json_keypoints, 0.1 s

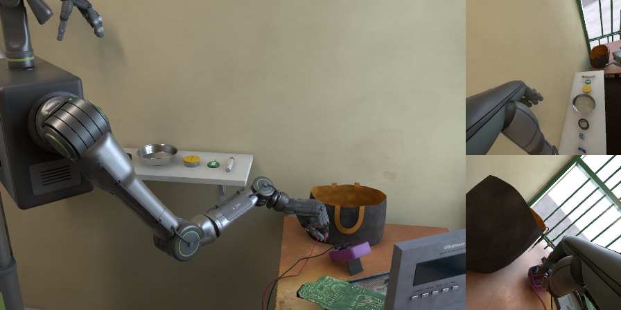R 786 -360 78, 24 -42 -87, 73 -52 45, 0, tips 9 51 145, 19 65 149, 8 53 75, -12 51 66, -26 50 60. L 338 368 661, 0 0 -100, -100 0 0, 114, tips 18 13 147, 25 -124 148, 5 -124 149, -15 -125 145, -33 -123 122. Camera -230 -1247 889, 55 74 -38, 80 -60 0
{"right": {"points": [757.8, -309.1, 182.8, 779.0, -354.8, 73.5, 793.5, -365.2, 82.5], "thumb": [9.0, 50.6, 145.5], "index": [19.4, 64.5, 149.1], "middle": [7.8, 53.4, 74.7], "ring": [-11.7, 51.3, 66.2], "little": [-26.0, 49.9, 60.4]}, "left": {"points": [338.3, 368.2, 780.8, 270.9, 368.2, 660.9, 405.1, 368.2, 660.7], "thumb": [17.9, 12.6, 147.0], "index": [25.1, -124.1, 148.4], "middle": [4.8, -124.5, 149.1], "ring": [-14.9, -125.3, 144.6], "little": [-33.4, -123.0, 122.4]}}

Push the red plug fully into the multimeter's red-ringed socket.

{"right": {"points": [754.7, -299.2, 155.1, 769.8, -339.8, 42.7, 784.6, -350.7, 50.4], "thumb": [20.0, 70.1, 138.3], "index": [24.2, 41.3, 138.8], "middle": [7.7, 53.2, 74.3], "ring": [-12.2, 51.2, 66.5], "little": [-25.2, 49.0, 60.9]}, "left": {"points": [338.0, 368.1, 780.8, 270.8, 368.2, 660.8, 405.0, 368.2, 660.7]}}
